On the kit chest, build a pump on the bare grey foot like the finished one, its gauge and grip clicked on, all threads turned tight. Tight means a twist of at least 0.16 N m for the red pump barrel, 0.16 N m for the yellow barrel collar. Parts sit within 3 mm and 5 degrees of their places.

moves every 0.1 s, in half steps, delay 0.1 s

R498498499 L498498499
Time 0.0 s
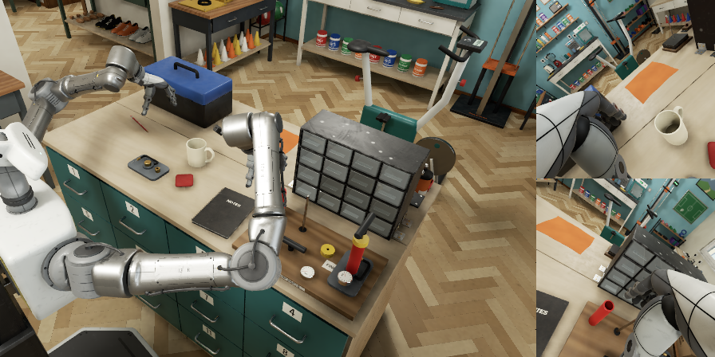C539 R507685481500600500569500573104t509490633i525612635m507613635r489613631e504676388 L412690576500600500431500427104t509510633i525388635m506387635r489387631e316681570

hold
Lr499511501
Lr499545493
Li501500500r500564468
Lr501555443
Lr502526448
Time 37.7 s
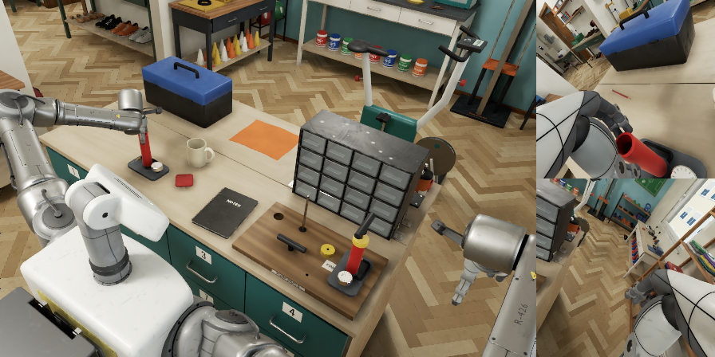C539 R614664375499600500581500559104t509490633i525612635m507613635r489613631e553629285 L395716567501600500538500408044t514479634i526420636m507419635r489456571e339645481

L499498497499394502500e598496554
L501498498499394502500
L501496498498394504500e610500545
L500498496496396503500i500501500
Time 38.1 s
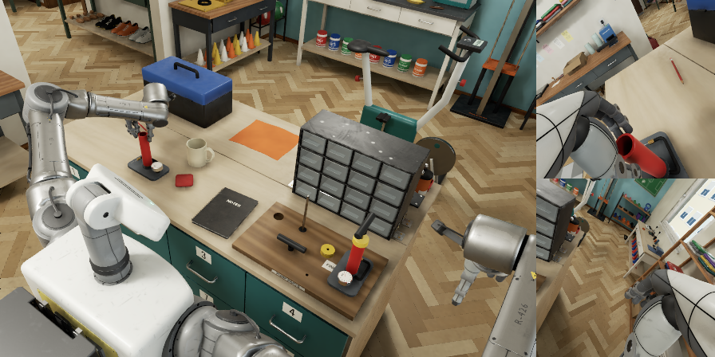C539 R615665375499600500581500559104t509490633i525612635m507613635r489613631e553629285 L395716567501600501596500473044t514479634i526420636m507419635r489456571e362644493

L502496496497394501500t501496500i500504500m500503500
L500502496497394501500i500503500m500501500e615522531
L500500496497410501500t501486498i499507499m500506499r500500498e614514524
L502494496499432502500t500499500i500501500m500502500r500501500e592518515
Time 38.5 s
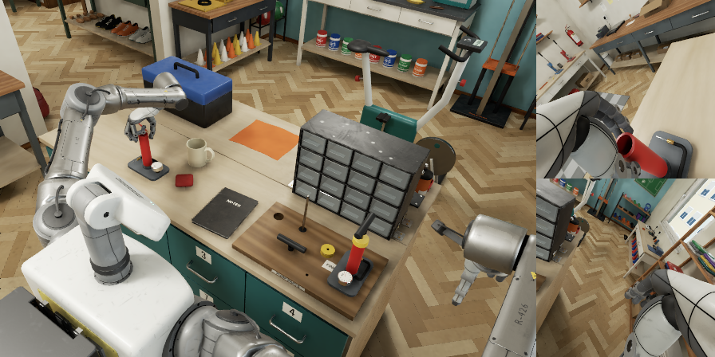C539 R615665375499600500581500559104t509490633i525612635m507613635r489613631e553629284 L395716567500600500589500546036t515474634i526424635m507421635r489456571e384647499

L502496496500458500500t500495499i500504499m500503499r500500499
L499498497t499503501i500499500m500500501r500500501
L496498498498496499500i500499500
Lm500499501
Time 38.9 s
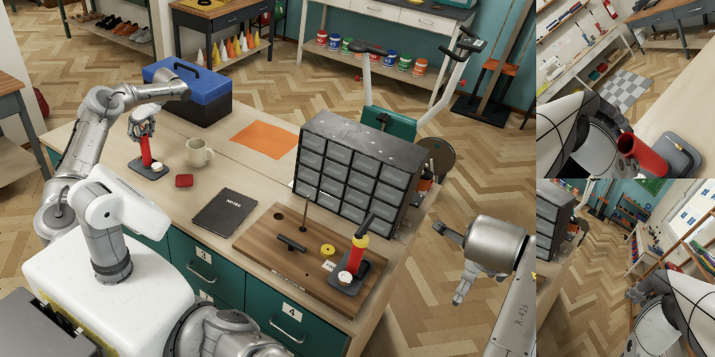C539 R614664374499600500581500559104t509490633i525612635m507613635r489613631e553629284 L396716567500600500578500562034t514474634i526424635m507424635r489457571e390650500

Lm500502500
Lm500505500
hold
Lm500505500
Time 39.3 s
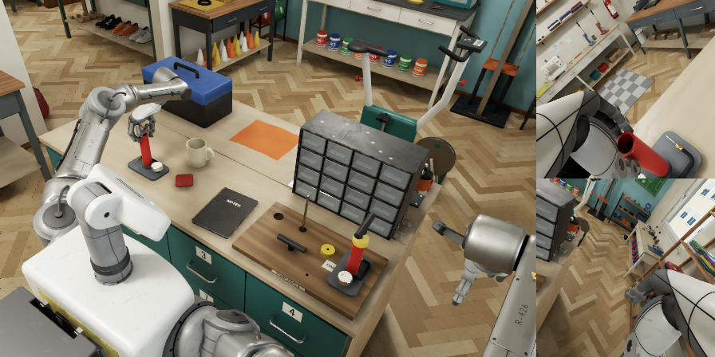C539 R615665375499600500581501559104t509490633i525612635m507613635r489613631e553629284 L396716567500600500578500562035t514476635i526423635m507426636r489457571e391650500

Lt501490498i499504499m500503498
L499500497t502479495i499509498m500507497r500500497
Lt503470490i498514496m499512494
Lt501480494i499509498m499509496r500500497
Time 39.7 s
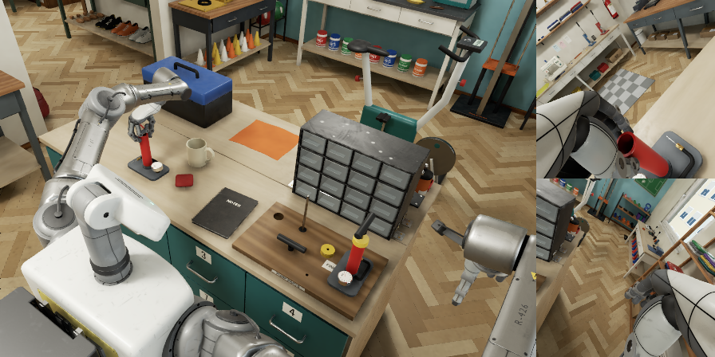C539 R615665375499600500581501559104t509490633i525612635m507613635r489613631e553629284 L396716567500600500578500562028t515470634i525425635m507427635r489456569e391650500

L496498498500514500500t501481495i499510498m499510497r500500497
L496498498500536500500t501482495m500510497r500500497e480476491
L495498497502562501500t501482495r500500497
L496498498503588499500t501482495r500499497
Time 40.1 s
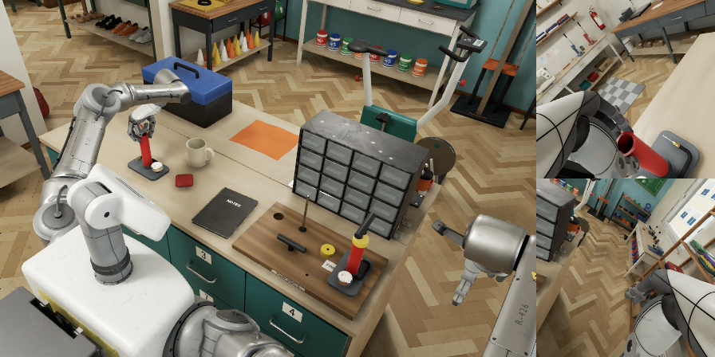C539 R615665374499600500581501559104t509490633i525612635m507613635r489613631e553629284 L396716567499600500592501540028t515470634i525426635m506428635r489456565e385644498

L496500498501600498500t501480494i499511498r500499497e419458473
L496500500500604500500t501477493i499512497m500512496r500499497
L497500501500604500500t502474491i499514496m500513495r500499497
L497500501499604497500t502472490e406490464
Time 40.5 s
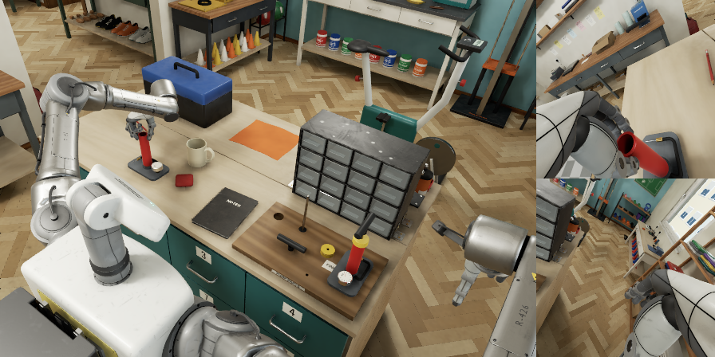C539 R615665374499600500581501559104t509490633i525612635m507613635r489613631e553629285 L395716566499600500593501463027t515470634i526426635m507428635r489455562e365637491

L497500501499604497500t502472490m499513494r500499499
L498502499501604498500t502472490r500499499e398522457
L498500499501604498500t502473490
L499500502499604497500t501473490i498514496m500513495
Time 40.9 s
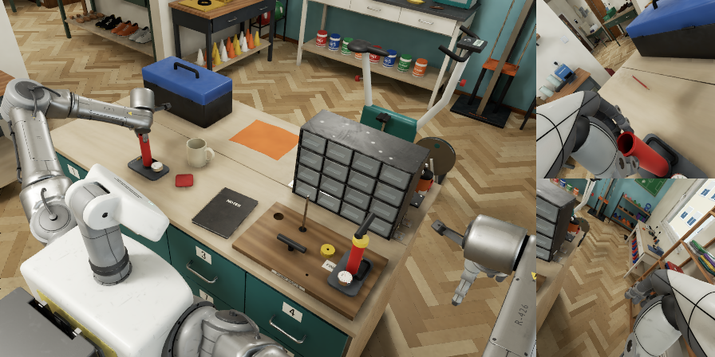C539 R614664375499600500581500559104t509490633i525612635m507613635r489613631e553629285 L395716566499600500539500408027t515470634i526426635m506428635r489454560e343640482

L502500501499604497500t501473490
L503500499499602497500t501473490
L503500499502594496500t501473490
L503500499501580498500t501473490e498494495
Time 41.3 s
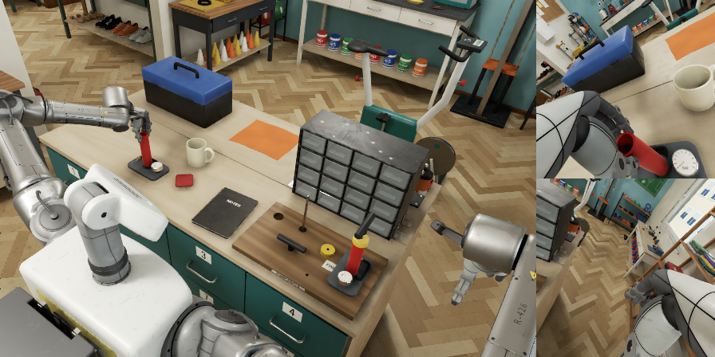C539 R614664375499600500581500559104t509490633i525612635m507613635r489613631e553629285 L395716567499600500465500406027t515471634i526426635m506428634r489454560e333642475

L503500499500572500500t501472491
L503500499498572499500t501472491e514512516
L503500499498574499500t501472491e515532526
L504500497498576499500t501471491
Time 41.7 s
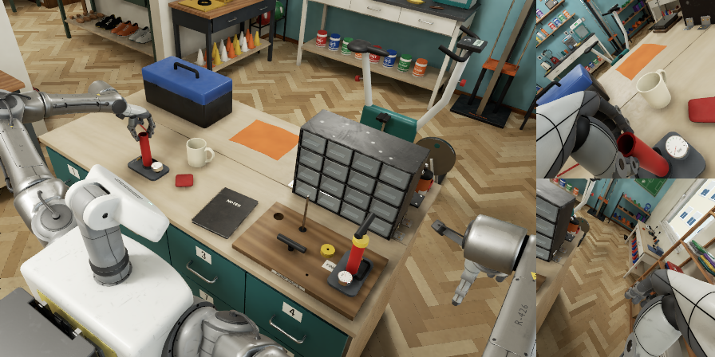C539 R615665375499600500581500559104t509490633i525612635m507613635r489613631e553629285 L395716567499600501421500438027t515471634i526427635m506429634r489454560e335645478

L502500496498584499500t501471490i498512497m500511496
L504500497498596499500t501471490
L505502496496590498500t501472490
L505502496496568498500t501472490i499513496
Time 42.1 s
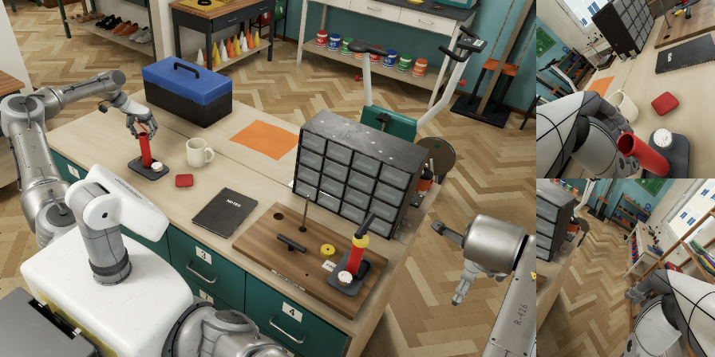C539 R614664375499600500581500559104t509490633i525612635m507613635r489613631e553629285 L395716568500600501400500499027t515471634i525426635m507429635r489454560e347652488

L503502495497540501500t501472490
L503502495497516501500t501472490
Lt501472490
Lt501472490
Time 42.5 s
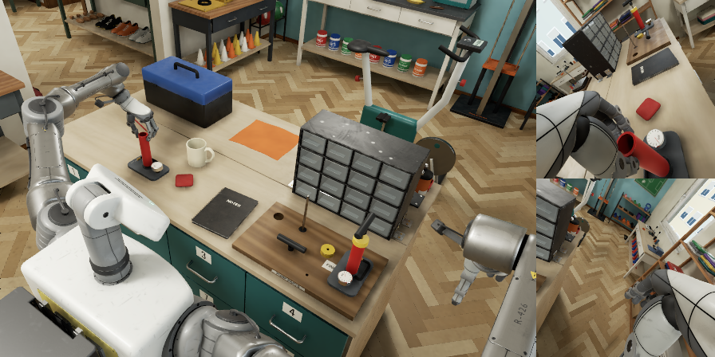C539 R614664375499600500581500559104t509490633i525612635m507613635r489613631e553629285 L395716568501600501401501517027t515471634i526427635m507429635r489454560e352655492

Lt500475492i498512497m500511496
Lt500488497i499505499m500505498
Lt500501500i500499500m499500500
Lm500499500
Li500499500m500499500
Lt500499500i500499500m500499500
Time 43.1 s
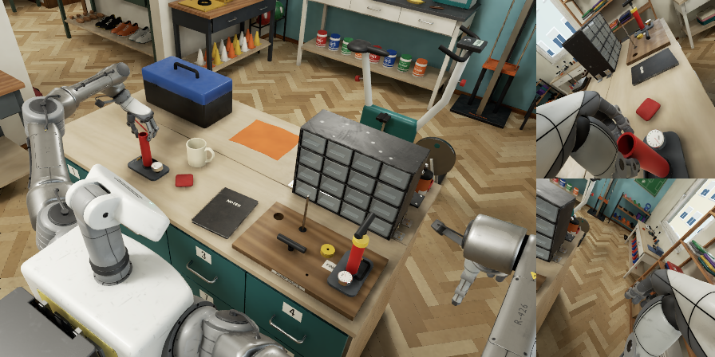C539 R614664375499600500581500559104t509490633i525612635m507613635r489613631e553629285 L395717567501600500401501517031t515474634i526426635m507428635r489454560e353655492

Lt500500499i500498500m500498500
L500498496t500502499i500497500m500496500
Li500498500
Li501500500
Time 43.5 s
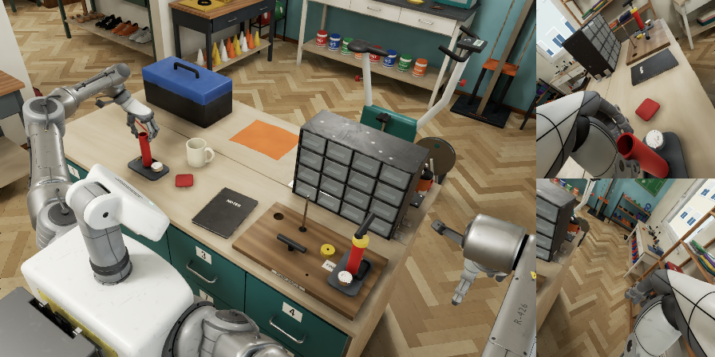C539 R614664375499600500581500559104t509490633i525612635m507613635r489613631e553629284 L396717567501600500401501517035t514476633i526423635m507425635r489454560e353655492

Lt500502500i500501500m500498500r500500501
L499498497500484500500t499503500i500498500m500496500r500502505
L499498497500462500500t499503501i499496501r500501506
L496496498502436501500r500501506
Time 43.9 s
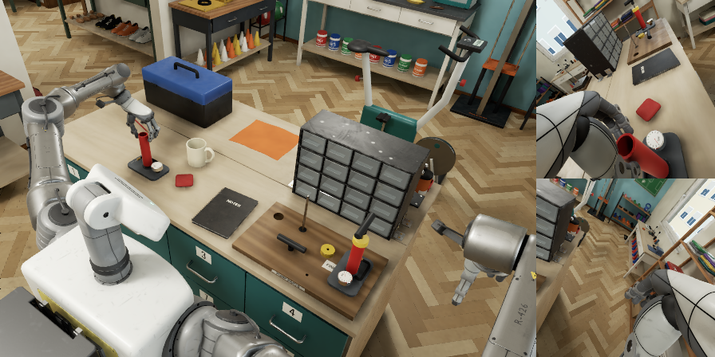C539 R615665375499600500581501559104t509490633i525612635m507613635r489613631e553629285 L396717567500600500400500508040t514478633i526423635m507421635r489455563e348654489

L495496497502412501500r500501506
L496496495500406500500r500501505e440460446
L500496496501416498500
L502498496503422499500
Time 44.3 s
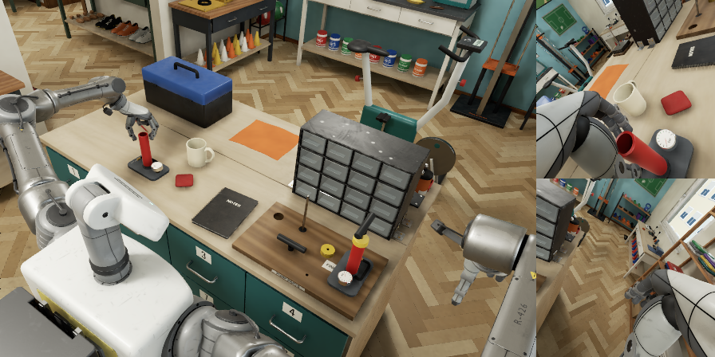C539 R614664374500600500581500559104t509490633i525612635m507613635r489613631e553629284 L395717567499600499414498448044t514479634i526420636m507420635r489456570e336646479

L502500496503424499500r500500501
L502498496503426499500e490490488
L502496496503424499500
L502496496503414499500
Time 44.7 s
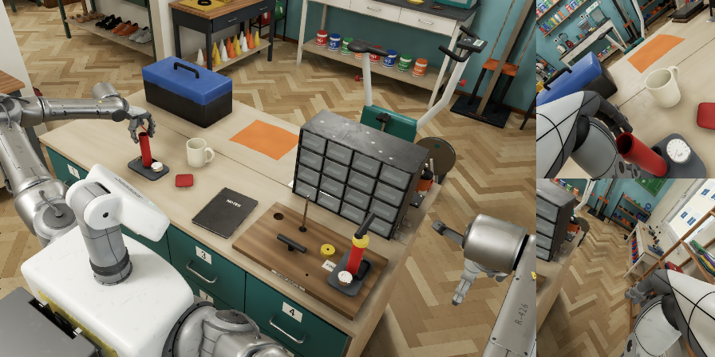C539 R614665375499600500581501559104t509490633i525612635m507613635r489613631e553629285 L395717567499600499450499414044t514479634i526420636m507420635r489456571e333645475

L501498498503404499500
L500498500502398501500
L500498500502396501500e566492546
L501498498500394500500
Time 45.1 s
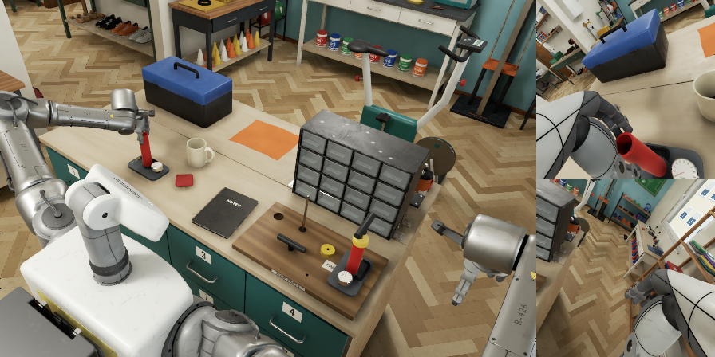C539 R614664375500600500581500559104t509490633i525612635m507613635r489613631e553629285 L395717567501600500527499404044t514479634i526420636m507420635r489456571e341644482

L499496497499394502500
L499498497498394504500e601498553
L501498498498394504500e611492547
L501498498498396504500
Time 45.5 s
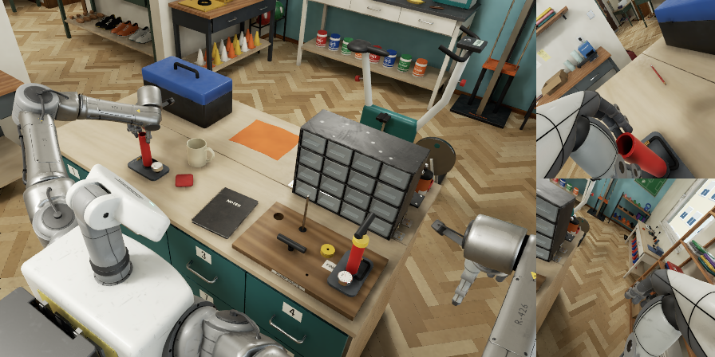C539 R614664375499600500581500559104t509490633i525612635m507613635r489613631e553629285 L395717567501600501588499452044t514479634i526420636m507420635r489456571e360643492

L502496496499396502500t500498500i500503500m500501501
L500500496497394501500i500502500m500500501e607526534
L500500496496398500500t501491499i500505499m500504499r500500499e617524531
L502498496497416501500t500499500i500502500m500502500r500501500e603522519
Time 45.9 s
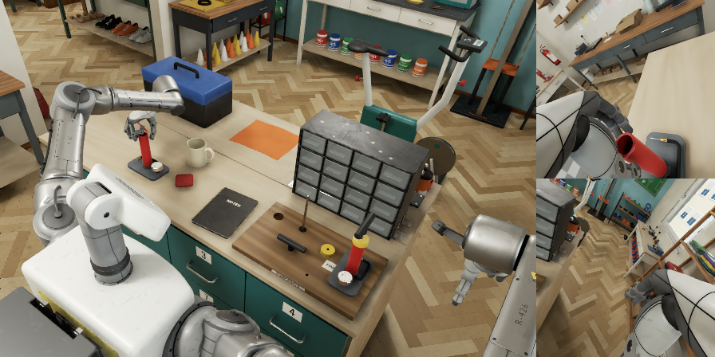C539 R615665375499600500581500559104t509490633i525612635m507613635r489613631e553629284 L395717567500600501596500529041t514478634i526422636m507420636r489456571e381647498

L502496496500440500500t500495499i500504499m500503499
L499496497500468500500t501488497i499507498m500507498r500500498
L497498496t500501500i500499500m500501500r500499500
Lr500500501
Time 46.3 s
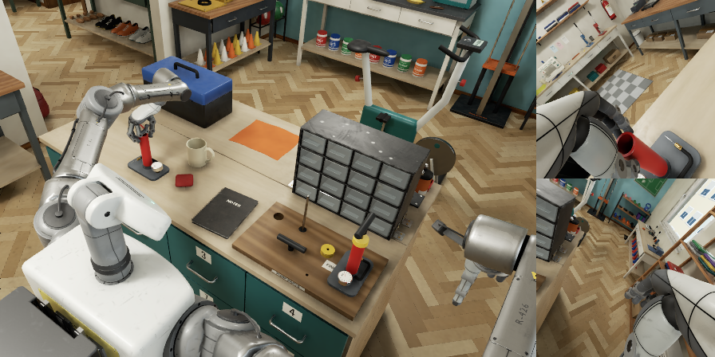C539 R615665375499600500581500559104t509490633i525612635m507613635r489613631e553629284 L396716567500600500578500562030t515472633i526425635m507426634r489457570e390650500

Lt500499500i500500501m500500501r500500501
Lt501485497i499507499m500506498r500500498
Lt502474493i499513497m499512496r500500497
Lt502472491i498514496m499512495r500500497
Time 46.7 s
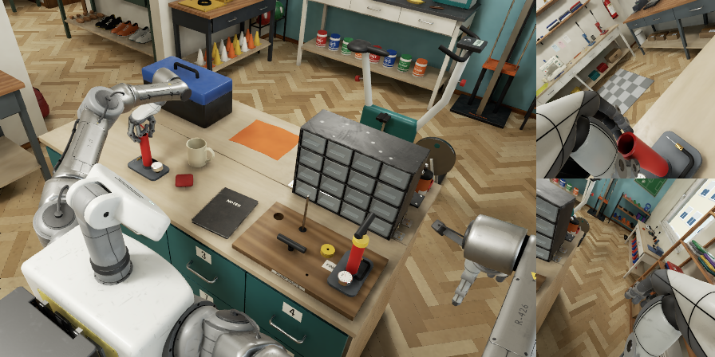C539 R615665374499600500581500559104t509490633i525612635m507613635r489613631e553629284 L396716567500600500578500562029t515471633i525425636m507427634r489456570e390650500

L496498498500504500500t502473491i498516496m499512496r500500497
L496498498500522500500t502473491r500500497e496486495
L496500498500544500500t502473491r500500497
L495500497500572500500t502476492i499514496m501510497r500499497
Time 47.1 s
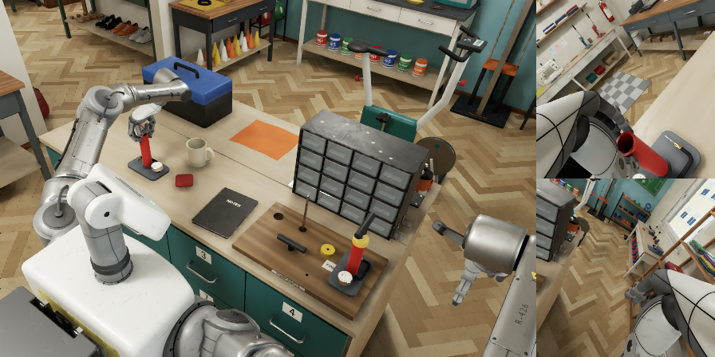C539 R615665375499600500581501559104t509490633i525612635m507613635r489613631e553629284 L396716567500600500585500552027t515470634i525425635m506428634r489456566e387646499

L495500497500594500500t501479494i499513497m501508498r500499497
L496500500500604500500t501476492i498514496m500510497r500499497e417462472
L496500500501606498500t502473491i498515496m500511496r500499497
L496500500499604497500t502473491
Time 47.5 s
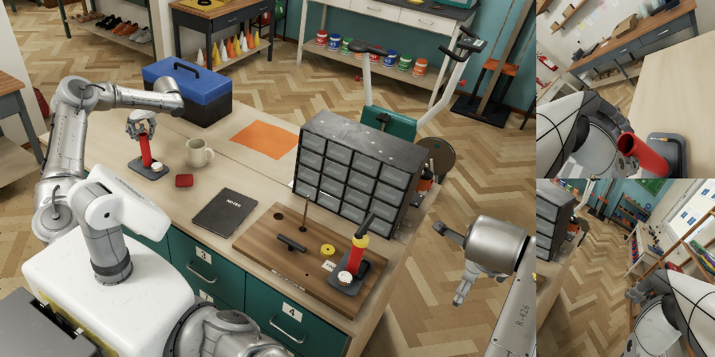C539 R615665374499600500581501559104t509490633i525612635m507613635r489613631e553629284 L396716566499600500599501484027t515470634i526426635m506428635r489455562e368638493

L496500503501604498500t502473491r500499498e407496462
L498500504501606498500t502473491r500499499
L499502502501606498500t502472490
L499502502501604498500t502473491e415516455
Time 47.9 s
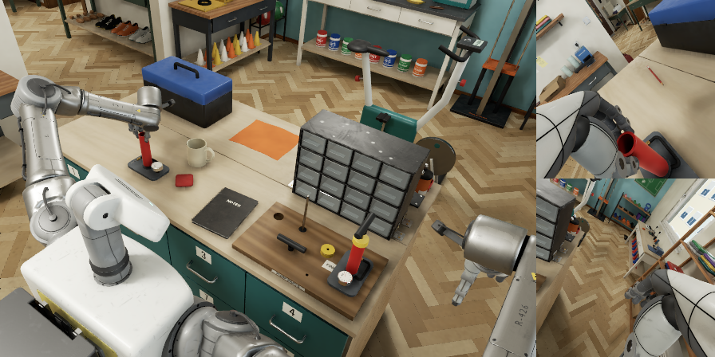C539 R614664374499600500581500559104t509490633i525612635m507613635r489613631e553629285 L395716567499600500558500418027t515470634i526426635m507428635r489454560e347639483

L500502500499604497500t502473491
L502502501499604497500t502473491
L502502501500600496500t502473491
L502502501500588496500t502472490
